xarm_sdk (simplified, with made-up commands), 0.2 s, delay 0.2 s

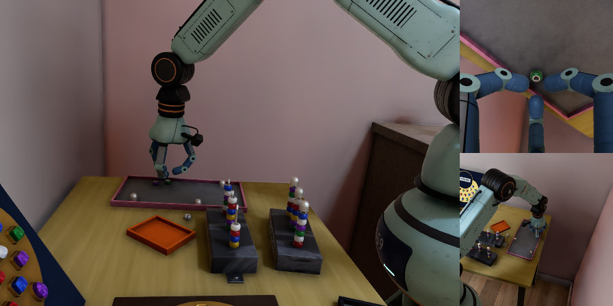R 537 -149 851, 3 -6 -100, 91 42 0, 19, tips 0 -18 133, 15 9 133, -15 8 133. Base. Camera 344 601 1150, 6 -95 -29, -99 -9 9
arm.set_servo_cartesian([536.7, -149.2, 851.2, 179.8, 3.7, 114.8])
arm.set_gripper_position(114)
arm.move_thumb(0.0, -17.7, 132.6)
arm.move_index(15.3, 8.8, 132.6)
arm.move_middle(-15.2, 8.5, 132.8)
base.move(0.0, 0.0, 0.0)

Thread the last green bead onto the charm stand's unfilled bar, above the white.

arm.set_servo_cartesian([535.6, -149.0, 830.0, 179.7, 3.7, 114.8])
arm.set_gripper_position(115)
arm.move_thumb(0.0, -17.3, 132.7)
arm.move_index(15.3, 8.9, 132.6)
arm.move_middle(-14.8, 8.3, 132.8)
base.move(-0.2, 0.2, 0.0)
